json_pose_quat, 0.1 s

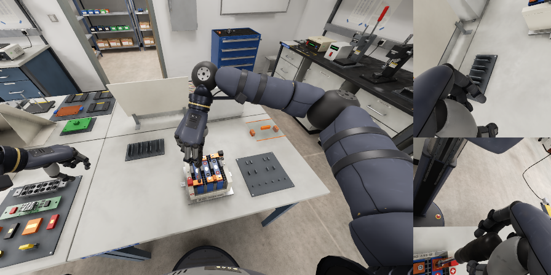R 399 10 304, 0 0 -100, -91 42 0, 32, tips 15 23 124, 24 71 125, 6 70 125, -10 40 66, -22 39 59. L 390 401 243, 0 0 -100, -82 57 0, 19, tips 15 -23 125, 16 -70 125, 6 -43 74, -10 -40 66, -21 -39 59. Base. Camera 129 -3 674, 67 -4 -74, -5 -100 0
{"right": {"position": [0.399, 0.010, 0.304], "rotation": [0.002, -0.538, 0.843, 0.000], "gripper": 0.032, "thumb": [0.015, 0.023, 0.124], "index": [0.024, 0.071, 0.125], "middle": [0.006, 0.070, 0.125], "ring": [-0.010, 0.040, 0.066], "little": [-0.022, 0.039, 0.059]}, "left": {"position": [0.390, 0.401, 0.243], "rotation": [0.001, -0.461, 0.887, -0.001], "gripper": 0.019, "thumb": [0.015, -0.023, 0.125], "index": [0.016, -0.070, 0.125], "middle": [0.006, -0.043, 0.074], "ring": [-0.010, -0.040, 0.066], "little": [-0.021, -0.039, 0.059]}, "base": [0.000, 0.000, 0.000]}

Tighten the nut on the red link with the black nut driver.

{"right": {"gripper": 0.024, "thumb": [0.015, 0.027, 0.124], "index": [0.024, 0.067, 0.125], "middle": [0.006, 0.065, 0.125], "little": [-0.021, 0.039, 0.059]}, "left": {"thumb": [0.016, -0.023, 0.125], "index": [0.015, -0.070, 0.125], "middle": [0.006, -0.044, 0.074]}}
